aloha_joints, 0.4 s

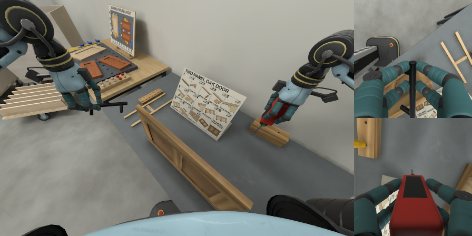R joints 96 88 -78 116 -82 106 65, 378 -393 330, -1 0 -100, -81 58 1, 35, tips 19 -24 130, 19 27 131, -19 25 131, -19 -26 131. L joints 100 57 -75 107 -77 110 54, 434 240 386, 0 0 -100, 100 2 0, 5, tips 19 10 130, 19 -11 130, -19 -11 130, -19 10 130. Torso joints 769. Base. Camera 129 -9 663, 62 -6 -78, -10 -99 0
[1.753, 0.992, -1.316, 1.868, -1.348, 1.926, 0.946, 0.04, 0.019, 0.010, 0.130, 0.019, -0.011, 0.130, -0.019, -0.011, 0.130, -0.019, 0.010, 0.130, 1.668, 1.534, -1.362, 2.020, -1.427, 1.847, 1.127, 0.31, 0.019, -0.024, 0.130, 0.019, 0.027, 0.131, -0.019, 0.025, 0.131, -0.019, -0.026, 0.131, 0.769, 0.000, 0.000, 0.000]

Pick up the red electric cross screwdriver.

[1.751, 0.997, -1.315, 1.873, -1.346, 1.923, 0.947, 0.01, 0.018, -0.012, 0.119, 0.019, 0.027, 0.100, -0.019, 0.028, 0.099, -0.019, -0.027, 0.102, 1.733, 1.087, -1.462, 1.910, -1.392, 1.796, 1.218, 0.18, 0.019, 0.003, 0.118, 0.019, -0.016, 0.108, -0.019, -0.017, 0.107, -0.019, 0.016, 0.108, 0.770, 0.000, 0.000, 0.000]
